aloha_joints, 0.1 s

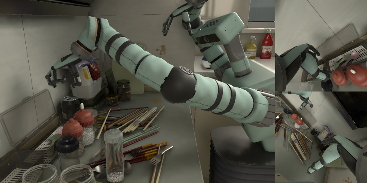R joints 164 48 -63 91 -138 152 -160, 404 -9 362, 0 0 -100, 100 0 0, 81, tips 13 -10 103, 18 89 104, 3 90 105. L joints 127 62 -67 61 101 -105 75, 750 290 216, 6 2 -100, -95 -31 -6, 29, tips 13 -11 91, 13 -68 91, 6 -37 62. Torso joints 56. Camera 422 949 417, 14 -95 -29, -99 -14 -2
[2.211, 1.084, -1.165, 1.062, 1.771, -1.826, 1.315, 0.36, 0.013, -0.011, 0.091, 0.013, -0.068, 0.091, 0.006, -0.037, 0.062, 2.861, 0.833, -1.106, 1.586, -2.404, 2.651, -2.800, 1.00, 0.013, -0.010, 0.103, 0.018, 0.089, 0.104, 0.003, 0.090, 0.105, 0.056]

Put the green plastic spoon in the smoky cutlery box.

[2.215, 1.089, -1.165, 1.065, 1.786, -1.840, 1.320, 0.36, 0.013, -0.010, 0.091, 0.013, -0.068, 0.091, 0.006, -0.037, 0.062, 2.862, 0.832, -1.107, 1.585, -2.404, 2.651, -2.801, 1.00, 0.013, -0.010, 0.103, 0.018, 0.089, 0.104, 0.003, 0.090, 0.105, 0.056]
